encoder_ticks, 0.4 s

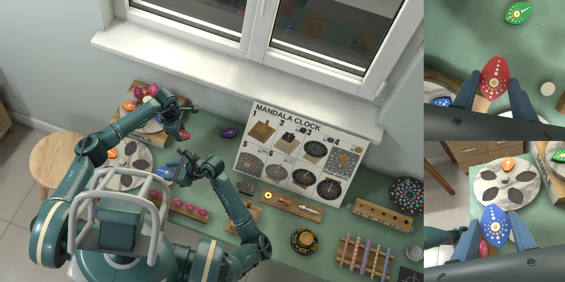R joints 36 25 -37 113 -108 79 -28, 418 3 165, 6 75 -66, 100 -9 0, 43. L joints 75 3 -66 46 -106 86 -47, 601 5 123, 2 -25 -97, -100 -7 0, 42. Torso joints 365. Base. Camera -334 -231 1759, 49 6 -87, 24 -97 7
2455,2334,1625,3332,823,2949,1726,43,2899,2087,1296,2576,840,3021,1510,42,365,0,0,2048

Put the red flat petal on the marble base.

2455,2333,1625,3330,824,2949,1725,31,2899,2086,1296,2573,840,3021,1508,31,365,-6,68,1987
